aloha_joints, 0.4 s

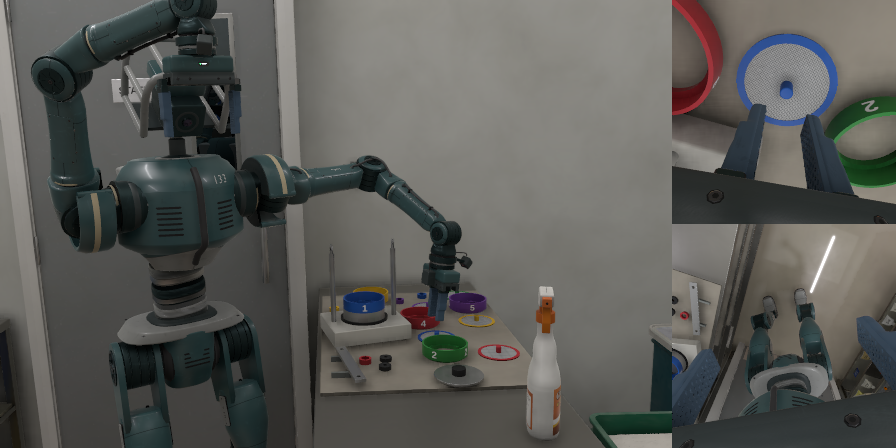R joints 156 9 -129 63 -24 106 -140, 408 -84 572, 0 0 -100, 0 -100 0, 110. L joints 54 97 -81 94 101 -66 70, 296 548 74, -4 -13 -99, 97 -23 0, 29. Torso joints 490. Base. Camera 1465 -500 601, -83 53 -18, 55 84 -3
[0.937, 1.695, -1.406, 1.637, 1.763, -1.150, 1.216, 0.27, 2.728, 0.149, -2.254, 1.102, -0.426, 1.850, -2.443, 1.00, 0.490, 0.000, 0.000, 0.000]

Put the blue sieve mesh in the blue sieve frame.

[0.931, 1.683, -1.412, 1.618, 1.767, -1.139, 1.210, 0.27, 2.728, 0.148, -2.254, 1.101, -0.426, 1.851, -2.443, 1.00, 0.490, 0.000, 0.000, 0.000]
